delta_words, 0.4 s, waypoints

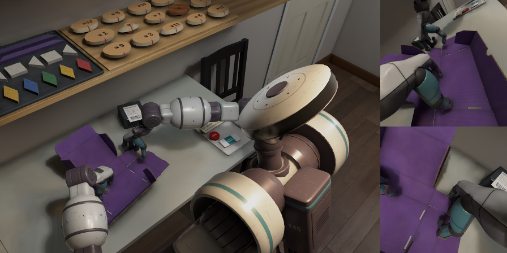R -158 1263 1089, 15 92 -36, -76 34 56, 35, tips 23 20 140, 23 97 141, 9 55 93. L -264 1265 896, -1 100 1, -28 0 -96, 51, tips 22 -9 153, 22 -107 155, 9 -54 93. Base. Camera 2087, 5 69 72, 100 -7 0

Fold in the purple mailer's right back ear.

R right 14 up 23 near 29 tipaway 6 cw 2 tipleft 6 open 1t500500500i500500500m500500500 L down 20 near 3 tipaway 0 close 15t499496500i501509500m500500500 B500500500
